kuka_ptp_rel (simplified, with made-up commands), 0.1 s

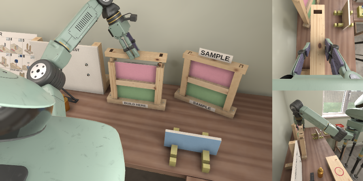R joints -28 112 67 57 55 104 52, 782 -151 295, -7 -49 -87, -99 15 0, 43. Torso joints 601. Base. Camera -24 -234 708, 79 8 -61, 9 -100 -2

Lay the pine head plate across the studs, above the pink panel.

PTP_REL {A1 -0.15, A2 -0.23, A3 0.02, A4 0.45, A5 0.04, A6 -0.22, A7 0.00}
GRIP(33.8)
